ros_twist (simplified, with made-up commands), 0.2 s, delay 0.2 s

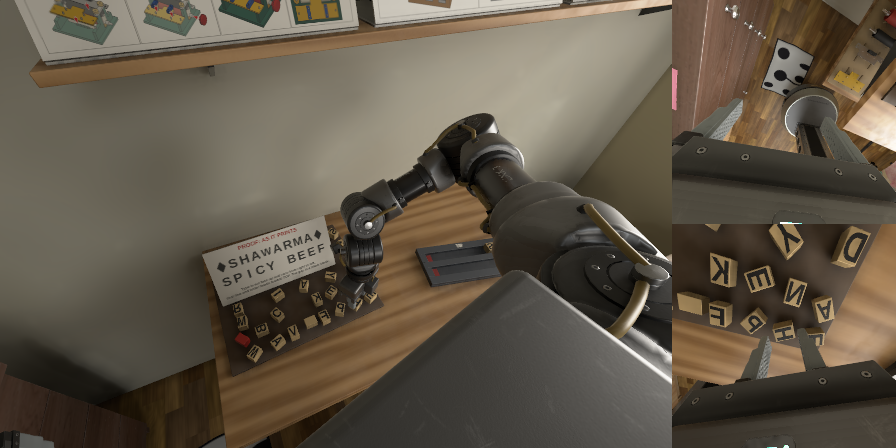R 390 -305 56, 0 0 -100, 33 -94 0, 38. L 399 346 204, 0 0 -100, 0 -100 0, 110. Base. Head -35 47. Camera 116 -45 744, 56 -39 -73, -57 -82 0

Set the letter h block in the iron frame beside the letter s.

right_twist: {linear: {x: -0.001, y: -0.001, z: -0.036}, angular: {x: 0.00, y: 0.00, z: 0.00}}
right_gripper: {position: 0.038}
left_twist: {linear: {x: 0.000, y: 0.000, z: 0.000}, angular: {x: 0.00, y: 0.00, z: 0.00}}
left_gripper: {position: 0.110}
cmd_vel: {linear: {x: 0.000, y: 0.000}, angular: {z: 0.00}}
head: {pan: 0.00, tilt: 0.00}
